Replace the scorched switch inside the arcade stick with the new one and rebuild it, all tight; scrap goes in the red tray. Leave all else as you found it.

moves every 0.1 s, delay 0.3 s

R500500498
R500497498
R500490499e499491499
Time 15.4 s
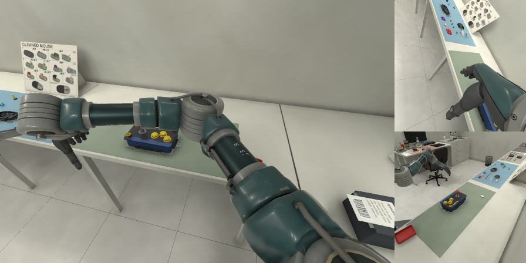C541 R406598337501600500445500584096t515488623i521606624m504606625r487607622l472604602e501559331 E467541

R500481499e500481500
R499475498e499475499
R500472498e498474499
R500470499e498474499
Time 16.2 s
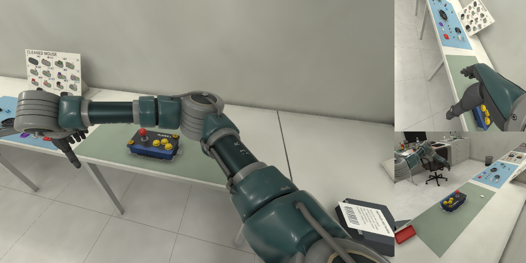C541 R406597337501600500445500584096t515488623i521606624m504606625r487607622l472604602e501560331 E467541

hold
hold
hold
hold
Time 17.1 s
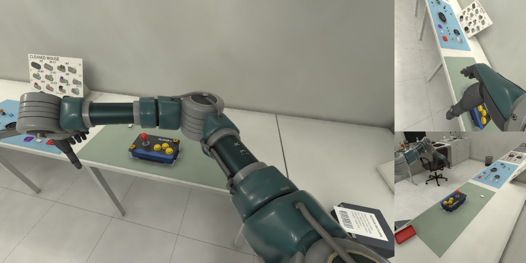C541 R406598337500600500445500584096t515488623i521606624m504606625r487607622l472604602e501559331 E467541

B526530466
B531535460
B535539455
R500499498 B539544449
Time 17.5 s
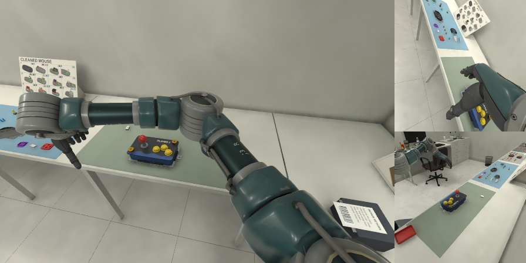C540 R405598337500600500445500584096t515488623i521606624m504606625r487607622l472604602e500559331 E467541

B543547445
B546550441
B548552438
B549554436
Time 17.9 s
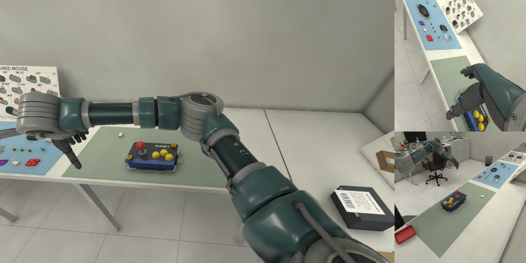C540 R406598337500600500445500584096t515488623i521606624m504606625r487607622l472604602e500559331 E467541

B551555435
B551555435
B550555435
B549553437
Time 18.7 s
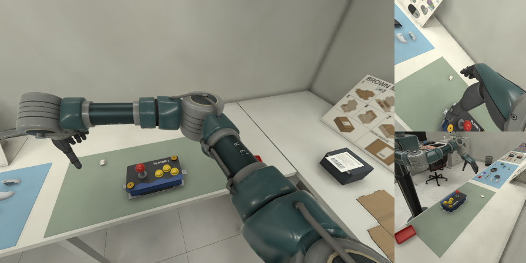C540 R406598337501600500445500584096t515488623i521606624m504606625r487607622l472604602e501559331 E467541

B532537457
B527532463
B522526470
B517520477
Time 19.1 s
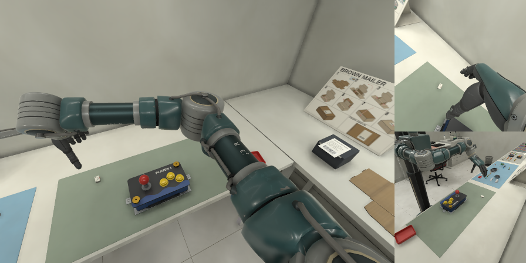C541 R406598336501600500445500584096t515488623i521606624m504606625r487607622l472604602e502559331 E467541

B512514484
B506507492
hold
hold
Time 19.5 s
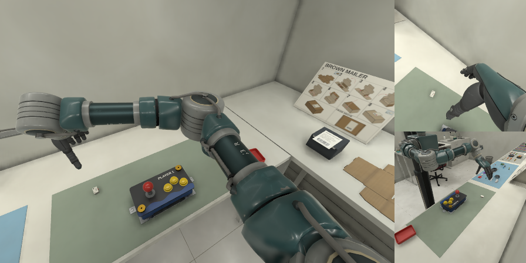C541 R406598336501600500445500584096t515488623i521606624m504606625r487607622l472604602e502558331 E467541

hold
hold
hold
hold
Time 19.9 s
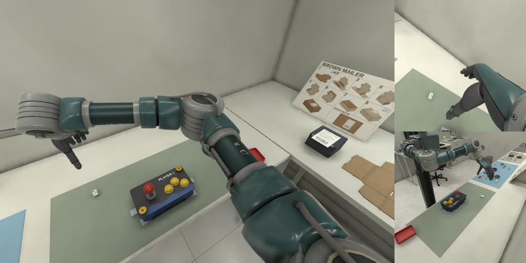C541 R406598336500600500445500584096t515488623i521606624m504606625r487607622l472604602e501558331 E467541

hold
hold
E509503
E528511
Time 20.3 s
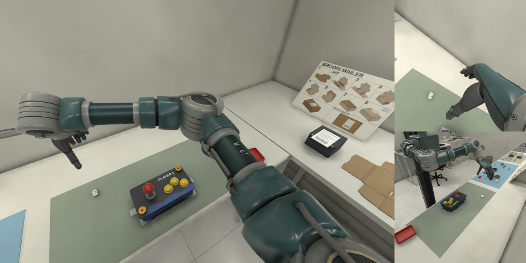C541 R406598336501600500445500584096t515488623i521606624m504606625r487607622l472604602e501559331 E467541

E548519
E553521
E539515
hold
hold
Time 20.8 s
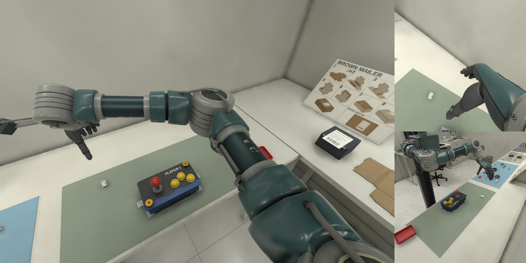C542 R415597344501600500453500588096t515488623i521606624m504606625r487607622l472604602e509558330 E472543

hold
hold
hold
hold
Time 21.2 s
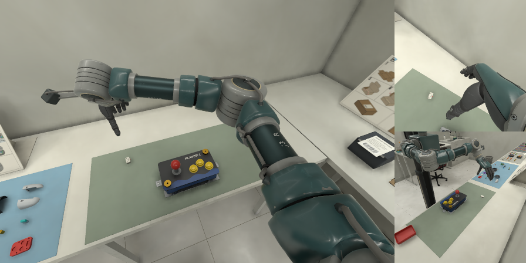C545 R431596355500600500465500594096t515488623i521606624m504606625r487607622l472604602e523557329 E480546

hold
Rr500498500
Ri501500500m501500500r500475500l501490505
Ri502500500m502500500r501445484l504460505
Ri502500500r502442458l507438483
Rr502465448l506451456
Rr501489468l503479457
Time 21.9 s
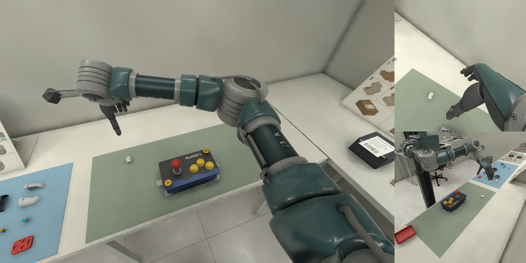C545 R432596355500600500465500594096t515488623i522605624m505606625r487588622l473597606e523557329 E480546

Rl500499478
Rr501500498l500500495
R501500498500502500500t500503501i500494501m500497500r500501496l500500496
R508500495500508500500t500509501i500488501m500491500r500501496
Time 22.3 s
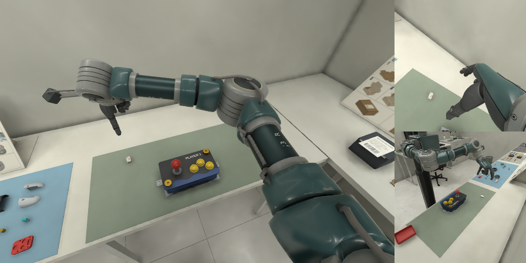C545 R432596355500600500465500594096t515488623i523606624m506606625r490540571l479538565e523557329 E480546

R517500491500516500500t500512501i500486501m500488500
R527499487500528500500t500511500i501488500m500488500
R532499484500538500500t500511500i501489500m500488500e497492500
R533500483500546499500t500513500i500489500m500488500
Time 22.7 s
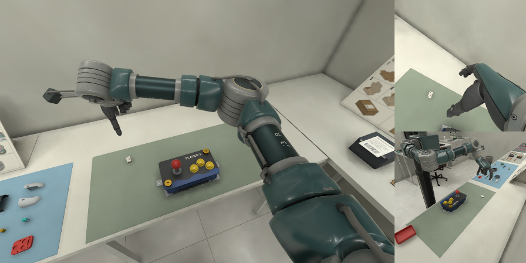C545 R434596354500600500472500596088t515494624i523595626m506600625r490540567l478539560e524557329 E480546

R533500483500551499500t500513500i500490500m501488500
R532500484499554499500t500511500i500495500m501490500
R532500485499554499500t500503500i500497500m500495500e488426490
R532497486500554499500t500502500i500498500m500497500e489422486
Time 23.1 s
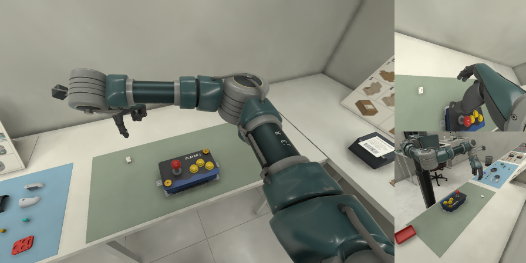C545 R447596348500600500527500596058t515510624i524581626m506584625r490540566l478539560e523555329 E480546

R533497485500555499500t500503499i500496499m500497499r500500499e492445485
R534499485499554500500t501514498i499492499m500493498r500500497l501501498e498465489
R534500486500552500500t500503500i500499500m500498500r500500499l501500500e509480495
R532503485500545500500t500497501i500503501m500502501r500500501e515489499
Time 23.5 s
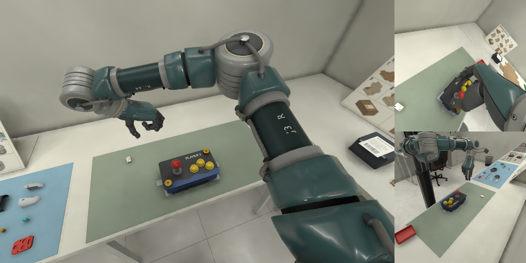C545 R461596343500600500585500552045t515517624i524576626m506576625r490540566l478539560e519535326 E480546

R528506486499537500500l500500501e516493500
R520508490499526500500i500502500
R511509494499516500500
R504507496499507500500
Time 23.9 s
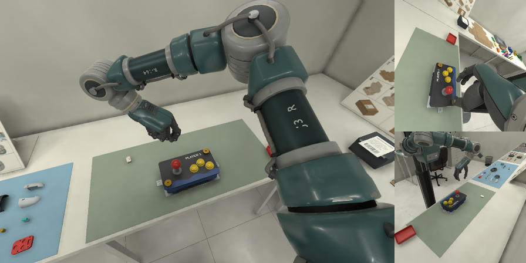C545 R474597337500600501599500487039t515520624i524574626m507574625r490540566l479539559e522525323 E480546

hold
hold
hold
hold
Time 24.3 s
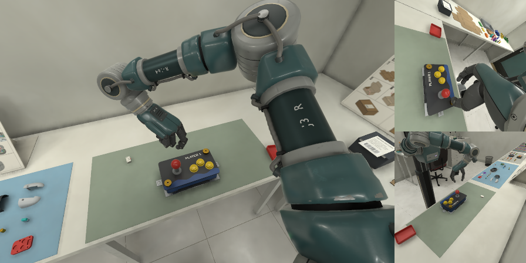C545 R478600335500600500594500467042t515519625i524575625m507575625r490540566l479539560e526525324 E480546

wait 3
R500506497500507499500
R501512496500517499500
R501515497500531500500
R501513498500543501500
R501511497500551500500e518511505
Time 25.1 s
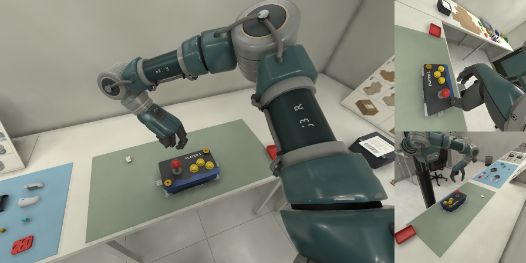C545 R479601335500600500593500464042t515519625i524575625m507575625r490540566l479539560e526525324 E480546

R501510497500553500500e523508504
R500509497500553500500e530506502
R501509498500553500500e536506501
R501508498500553500500e540503498
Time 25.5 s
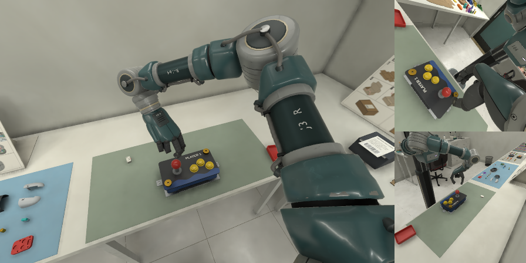C545 R479607334500600500560500420042t515519625i524575625m506575625r490540566l479539560e531531326 E480546

R501508498500553501500e544501495
R501509497500553501500e549507493
R501510497500553501500e549509491
R501511497501552500500e546506488
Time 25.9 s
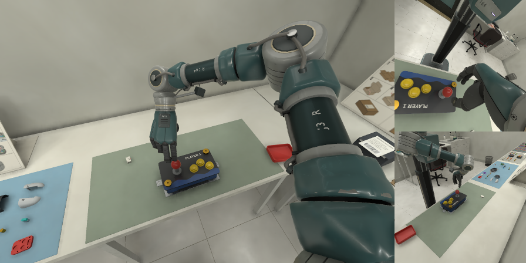C545 R479611334501600499480500402042t515519625i524575625m506575625r490540566l479539560e549532326 E480546

R500510497501548500500e541506487
R499509497501539501500e531505489
R499507498501528501500e519506493
R499504499500515501500
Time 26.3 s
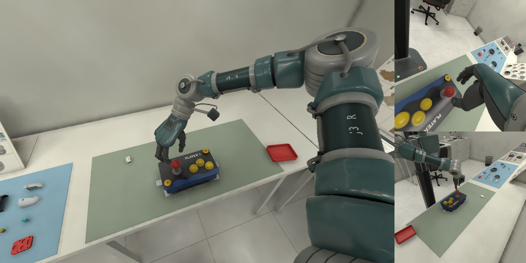C545 R480615333501600499424500435042t515519625i524575625m506575625r490540566l479539560e563534323 E480546

R500502498500505500500
R500500498
hold
hold
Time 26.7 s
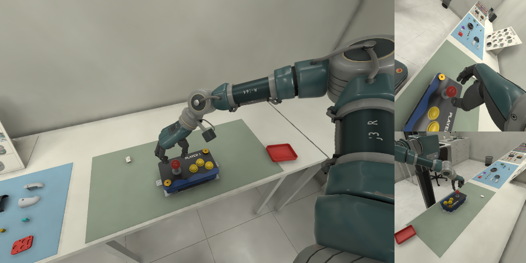C545 R480618333500600499404500472042t515518625i524575625m506575625r490540566l479539560e571535320 E480546

hold
R499507499
R499514499
R499518498
R499516499
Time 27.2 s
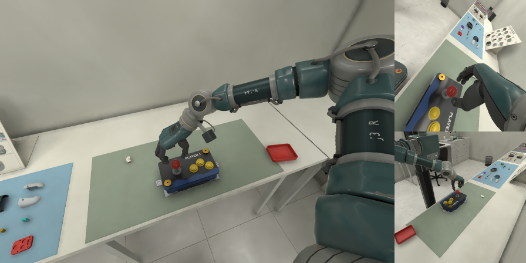C545 R480618333500600499404500472042t515518625i524575625m506575625r490540566l479539560e572535320 E480546

R500513499
R500509499t500504500i500497500m500497500
Rt500506500i500495500m500495500
Rt500506500i500495500m500495500
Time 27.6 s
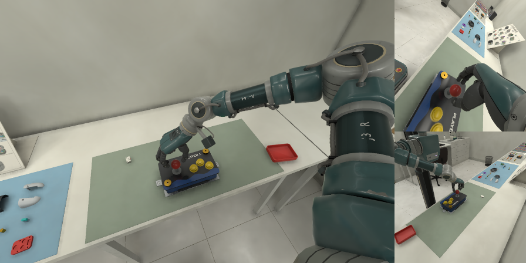C545 R480625332500600499404500472042t515518625i524575625m506575625r490540566l479539560e570538321 E480546

Rt500505500i500495500m500495500
Rt499500500i500495500m500495500
Ri500495500m500498500
Rt500508498i500497499m500497499
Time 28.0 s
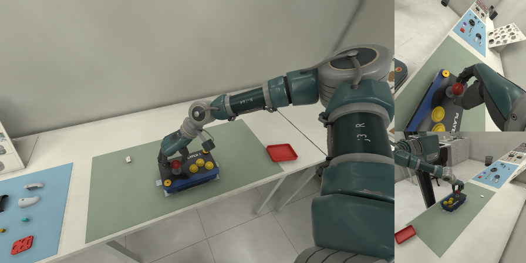C545 R480627333500600499404500472032t515523625i524571625m506571625r490540566l479539560e570539321 E480546

Rt502520495i499493498m499493497r500500497l500500498
R500500499t503529490i498489496m499488495
Rt503529490i498487496m499487495r500500497l501500497
Ri498486496m500486495r500500497
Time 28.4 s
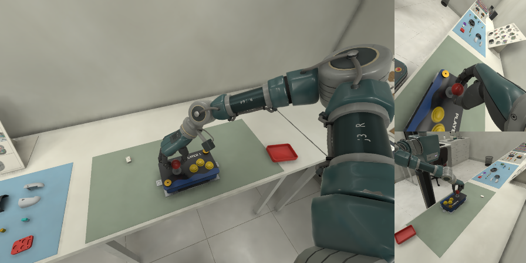C545 R480627333500600499404500472029t515524625i524568626m506568625r490540566l479539559e570539321 E480546

Rr500500497l501501498
Rt502528490r500500497l501501498
Rr500500497l500500498
R498499499l500500498
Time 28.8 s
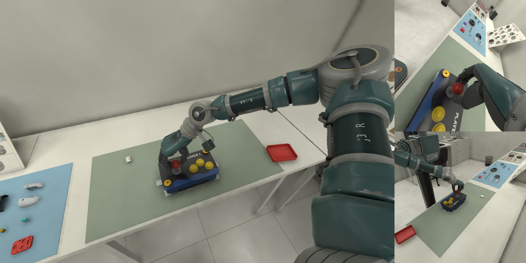C545 R480627333500600499404500472026t516526624i524567625m506568625r490540562l479539556e570540321 E480546

Rr500501497l500500498
hold
Rl500501498
hold
R498499498501493500500r500501499l500501499
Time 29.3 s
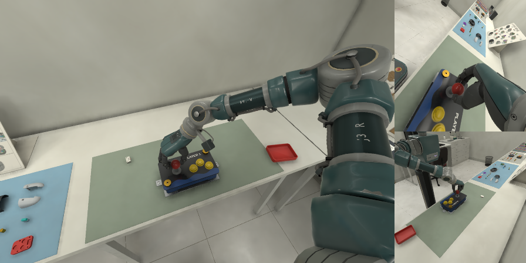C545 R480627333501600499404500472026t516526624i524567625m506567625r490540558l479540553e569539322 E480546

R498499498501480500500
R499499499500464500500
R499499498499449500500t499529490m500488495r499502499l500501500
R499499497500440500500t495528490
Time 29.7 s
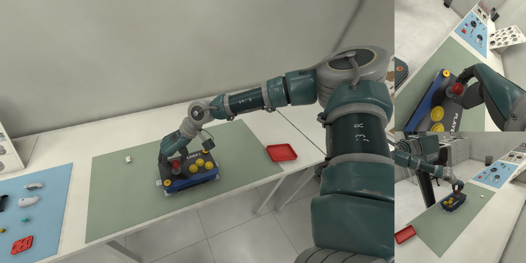C545 R479627333501600500406501466026t517526624i523567625m506567625r490542556l478541551e569540322 E480546

R500499497500438500500
R500499497500438500500e447504511
R499499498500438499500
R498499498501437499500
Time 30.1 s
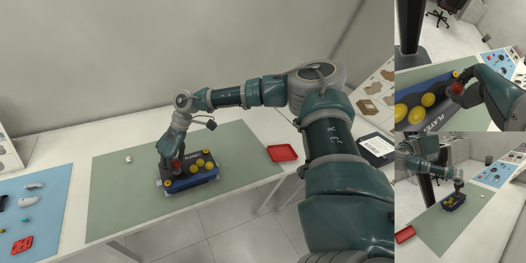C545 R480627333500600500452500413026t519526624i523568625m506566625r490543556l478542551e559548326 E480546

R499499498501437499500
R499499498501438499500
R499499498501438499500e470489497
R500499498501438500500
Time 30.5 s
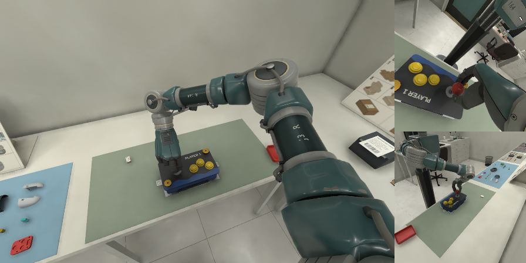C545 R480627333500600500536500407026t516526624i524568625m507568625r490543556l478542551e539549329 E480546

R500499498501438500500
R500499499501438499500
R500499499501437499500e499481497
R500499499501437500500
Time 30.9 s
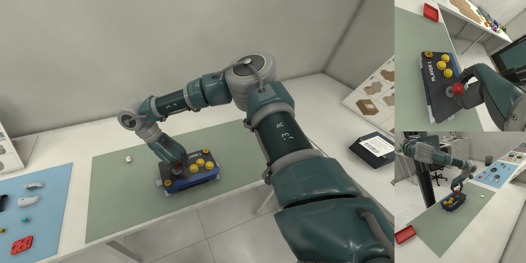C545 R480627333500600499595500468026t516526624i524568625m507568625r490543556l478542551e527545329 E480546

R500499499501438500500
R500499500501438500500
R500499500500438500500e529480496
R500499500500439500500e546492498
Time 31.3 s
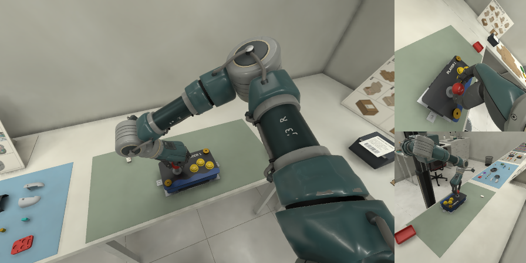C545 R480627333500600500585500553026t514527624i524567625m507568625r490543556l478542551e527539328 E480546

R500499500500439500500e560508497
R500499500500439500500e574521494
R500499500500438500500t504528490
R500499500501444500500e559510484
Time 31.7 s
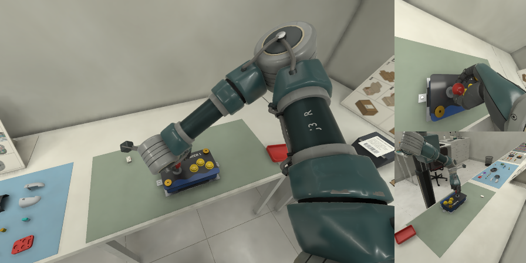C545 R480627333501600499514501599026t513526624i524567625m507568625r490543556l478542551e539533327 E480546

R500499500501454501500e546512485
R499499501500470501500t501515496i499493498m499493497e531515490
R499499501500486501500t499500500i500499500m500499500e518512494
R499499500500504501500t499499500i500501500m500501500e507514499
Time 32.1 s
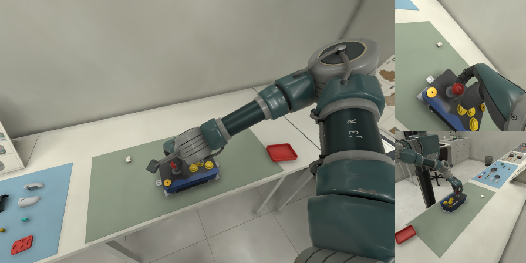C545 R480627332501600500437501578026t515526624i524567625m507568625r490543556l478542551e564537323 E480546

R499499500499520500500t499499500i500502500m500502500e498516504
R499500500499536500500i500502500m500503500
R499501499500550500500t500499499i500503500m500503500
R499500498500559500500t500496499i500505500m500504500r500498504l501498502e452514518
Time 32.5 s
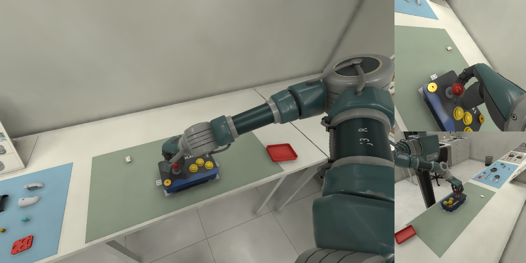C545 R479627333500600500428500569031t515523625i524568625m506569625r490543556l478542551e573544321 E480546

R499499498500562500500t501496500i500503500r500499503l500499503e441506516
R499499498500563500500t501498500r500498507l501498505
R499499498500563499500r500500504l500499503e443502508
R500500497500563499500t500501500r500500504e443483503
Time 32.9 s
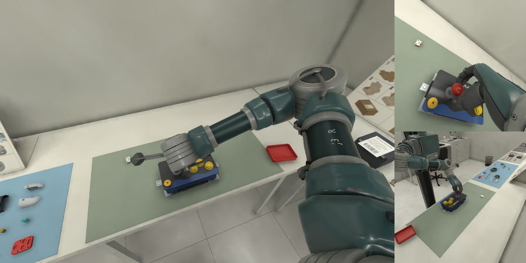C545 R480627333500600499490501599038t514520624i524573625m506573625r490542558l478541552e560550326 E480546

R499499498500562499500r500500502l500500502e449474499
R500499499500563499500r500500502e459478496
R500499499500563500500
R500499499500563500500r500499501l501500502e482498498
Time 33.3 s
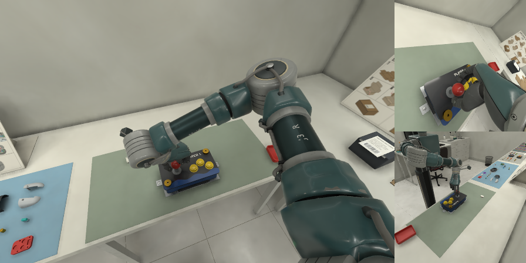C545 R480627333500600500570500571039t515519624i524573625m506574625r490541563l478540556e538549330 E480546

R500500498499562500500r500499501
R499499499500562500500
R499500498499561500500r500500501l500499501
R500499500500561500500e521511503
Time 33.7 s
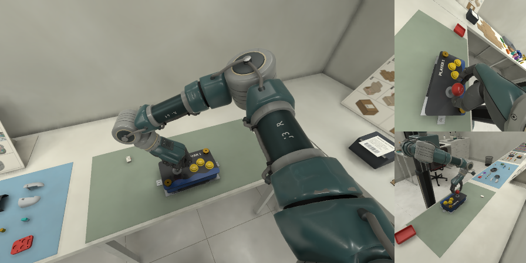C545 R480627333500600500600500491039t515520624i524573625m506574625r490541565l478540559e526544328 E480546

R500500499500561500500
R500500499500562501500
R500500499500562501500
R500499499500562500500
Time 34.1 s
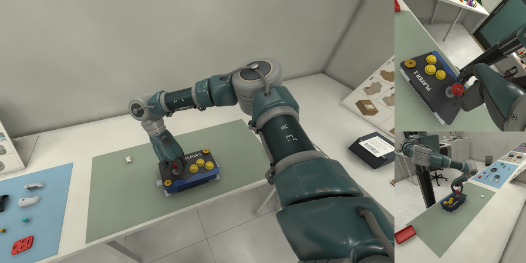C545 R480627333501600500557499418039t515520624i524573625m506574625r490541566l478539560e531549329 E480546

R500499499500561500500
R500499499501561500500
R500499499501562501500
R499499498501556501500t500504500i500495500m500495500
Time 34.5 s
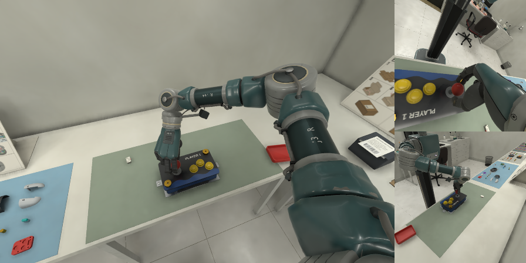C545 R480628333501600499473499404039t515520624i524573625m506574625r490541566l478539560e549551329 E480546

R499499498501545501500
R498499498501529501500t500504500i500495500m500495500
R499499498501514501500t500504500i500499500m500495500
R500500498500504500500t500499500m500495500
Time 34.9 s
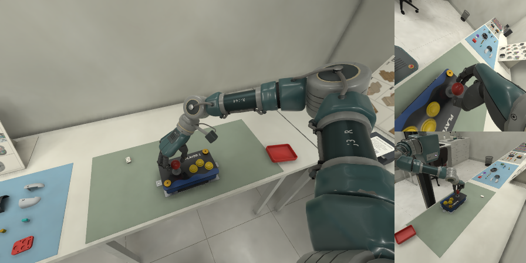C545 R479627333501600499411500454034t515522624i524570625m506571625r490541566l478539560e568548323 E480546

R500500498m500498500
Rt501510498i499493498m500496498r500500499l501501499
R500500499501492500500t502515497i499491498m500494497r500500497l501500497
R500500499501480500500t501512498i499494499m500495498l501500497
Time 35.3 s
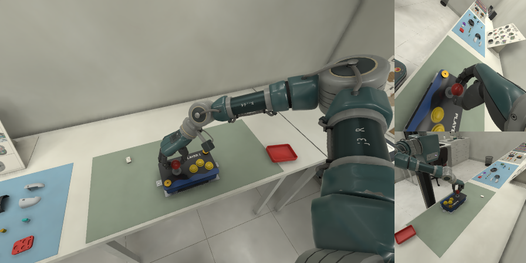C545 R479627333500600499404500473030t514523624i524569626m506567626r490541566l478539560e572544321 E480546

R500500498500464500500t501512498i499493499m500494498r500500497l501500497
R499500498500450499500t500512497i499492498r500500497l501501497
R499500498500441499500m500493497e455512516
R499500498500438500500t501513497r500500497l500500498
